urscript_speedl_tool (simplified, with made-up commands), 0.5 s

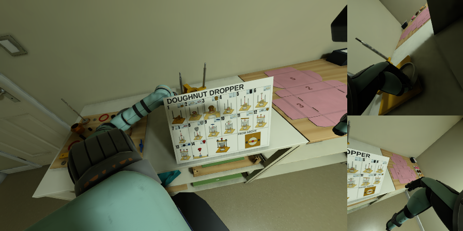R 253 159 125, 0 100 0, 79 0 62, 81, tips 13 -10 103, 18 89 104, 3 90 105. L 10 473 484, 10 99 9, -78 14 -61, 0, tips 13 -34 104, 17 -45 105, 4 -46 105. Base. Head 52 41. Camera 531, -10 73 68, 99 13 0

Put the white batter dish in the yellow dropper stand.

right: speedl(in_tool([0.000, 0.000, 0.000, 0.00, 0.00, 0.00]), a=5)
right: rq_move(0)
right: set_thumb([0.000, 0.000, 0.000])
right: set_index([0.000, 0.000, 0.000])
right: set_middle([0.000, 0.000, 0.000])
left: speedl(in_tool([0.017, -0.046, 0.016, 0.01, -0.01, -0.10]), a=5)
left: rq_move(254)
left: set_thumb([0.000, 0.000, 0.000])
left: set_index([0.000, 0.000, 0.000])
left: set_middle([0.000, 0.000, 0.000])
set_base([0.000, 0.000, 0.000])
set_head([0.00, 0.00])
